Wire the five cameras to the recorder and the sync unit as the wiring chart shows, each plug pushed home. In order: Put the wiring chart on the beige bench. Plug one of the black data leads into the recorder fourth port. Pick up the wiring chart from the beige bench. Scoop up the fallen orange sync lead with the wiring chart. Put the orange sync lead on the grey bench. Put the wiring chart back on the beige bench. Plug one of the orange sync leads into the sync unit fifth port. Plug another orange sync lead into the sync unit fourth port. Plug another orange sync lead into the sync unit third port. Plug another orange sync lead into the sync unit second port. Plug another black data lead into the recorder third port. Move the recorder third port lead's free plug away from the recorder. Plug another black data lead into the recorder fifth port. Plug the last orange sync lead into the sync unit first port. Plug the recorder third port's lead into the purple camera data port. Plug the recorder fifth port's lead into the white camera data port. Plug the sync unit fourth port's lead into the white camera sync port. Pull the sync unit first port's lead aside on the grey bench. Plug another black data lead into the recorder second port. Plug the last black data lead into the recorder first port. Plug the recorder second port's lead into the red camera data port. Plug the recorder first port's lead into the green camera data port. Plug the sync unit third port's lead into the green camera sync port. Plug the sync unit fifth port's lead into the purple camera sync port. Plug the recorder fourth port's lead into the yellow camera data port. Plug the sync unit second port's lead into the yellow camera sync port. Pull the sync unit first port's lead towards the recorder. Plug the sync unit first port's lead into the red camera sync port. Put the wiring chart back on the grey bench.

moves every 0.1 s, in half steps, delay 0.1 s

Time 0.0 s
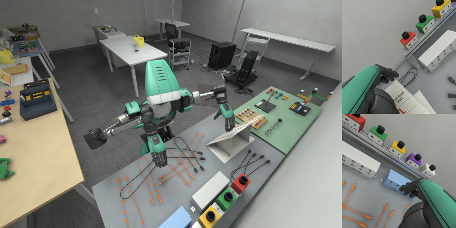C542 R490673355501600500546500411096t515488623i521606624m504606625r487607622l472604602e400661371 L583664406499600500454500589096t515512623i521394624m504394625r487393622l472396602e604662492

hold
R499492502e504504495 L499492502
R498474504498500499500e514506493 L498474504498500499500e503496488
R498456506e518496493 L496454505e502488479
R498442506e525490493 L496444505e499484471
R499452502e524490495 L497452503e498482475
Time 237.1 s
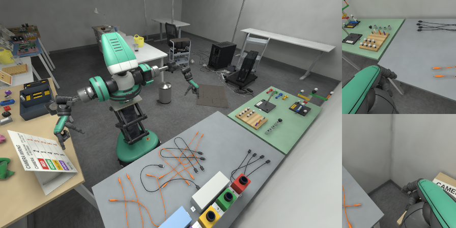C542 R371662370545586477455500411072t515487623i515606624m506544574r490540566l478539560e301668444 L550680504483593467402486511072t515512623i515394624m506457575r490460566l479461560e505657599

L515536542479458481500
L515536542484464485500
L516538544489474489500e461516533
L514530534495486493500
L508516516
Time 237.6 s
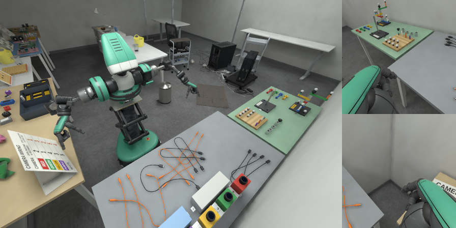C542 R371662370545586477455500411072t515487623i515606624m506544574r490540566l478539560e301668444 L555688514509587452402499480072t515512623i515394624m506457575r490460566l479461560e493660610

hold
hold
L500500500
hold
hold
L502500501
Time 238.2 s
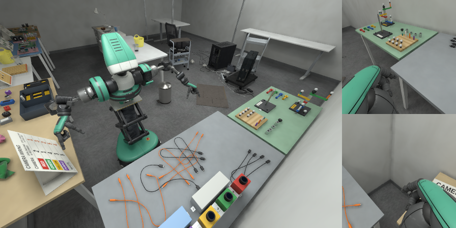C542 R371662370545586477455500411072t515487623i515606624m506544574r490540566l478539560e301668444 L556691516511587452403500478072t515512623i515394624m506457575r490460566l479461560e492661611

hold
hold
L500500500
B502499502
B506495507
B513490515
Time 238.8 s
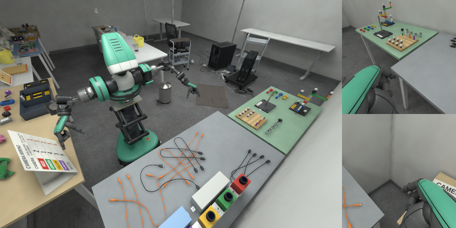C542 R371661370545586477455500411072t515487623i515606624m506544574r490540566l478539560e301668443 L557691516511587451403500477072t515512623i515394624m506457575r490460566l479461560e492661611

B520485523
B527481530
B533476536
B539473541
B543470546
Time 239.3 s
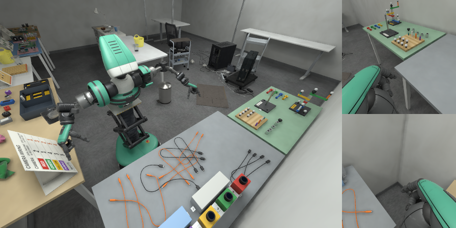C542 R388662353547586482464500407072t515487623i515606624m506544574r490540566l478539560e309668423 L558691517516587453405500468072t515512623i515394624m506457575r490460566l479461560e485661606

B546468550
B548466553
B549466554
B549466554
B549466553
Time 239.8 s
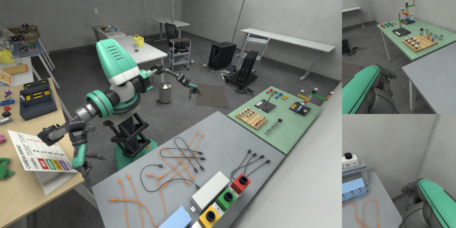C542 R422662325550586490481500402072t515487623i515606624m506544574r490540566l478539560e332668381 L561691517524587456412500452072t515512623i515394624m506457575r490460566l479461560e474661592

B547467550
B543470547
B538473542
B533476537
B527480530
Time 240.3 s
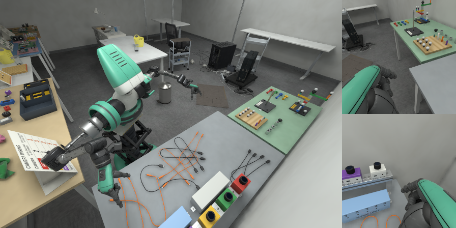C542 R458662306550586499497500400072t515487623i515606624m506544574r490540566l478539560e360668346 L563691517531587461421500438072t515512623i515394624m506457575r490460566l479461560e465661577

B521485523
B514489515
B507494508
hold
hold
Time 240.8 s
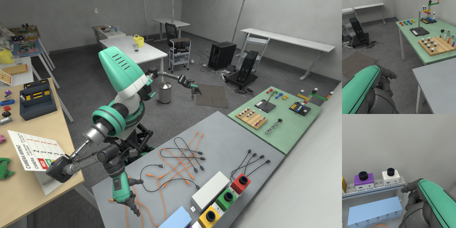C542 R472662300550586502503500400072t515487623i515606624m506544574r490540566l478539560e374668332 L564691517533587463425500434072t515512623i515394624m506457575r490460566l479461560e461661570

hold
hold
hold
hold
hold
